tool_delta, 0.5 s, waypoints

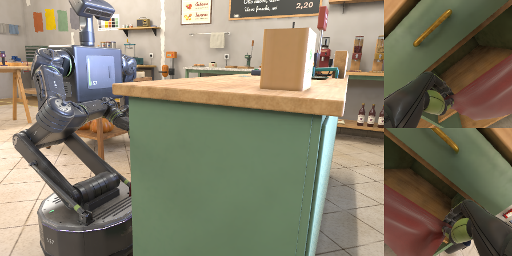R -203 336 1092, 30 94 -15, 82 -33 -46, 0, tips 16 39 123, 21 54 125, 4 54 124, -12 49 122, -27 51 110. L -89 334 1298, 29 94 -16, -82 33 46, 0, tips 16 -39 124, 22 -53 126, 4 -53 125, -12 -47 122, -27 -49 110. Camera 948, 1 23 97, 100 -2 0

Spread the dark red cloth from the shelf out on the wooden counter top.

R500516456500500500501t501507497i499496498m500498499r500500500l500500500 L500485455t500491497i499506498m500502499l500500500
